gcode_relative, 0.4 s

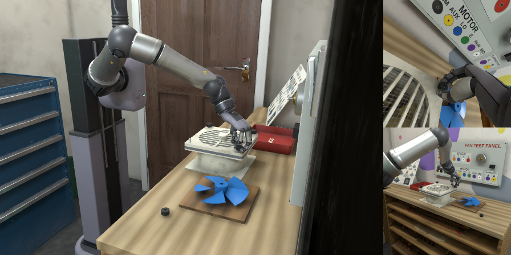R 596 -177 109, -1 0 -100, 94 -35 -1, 15, tips 13 26 104, 20 53 106, 5 53 105, -9 34 51. Base. Camera 803 -1007 463, -38 86 -33, 91 41 0

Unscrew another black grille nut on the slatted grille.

G91 G1 X0.1 Y0.9 Z0.2 A-0.1 B-0.4 C35.1 S0.3
M100 (ring) 0.0 1.0 -1.8
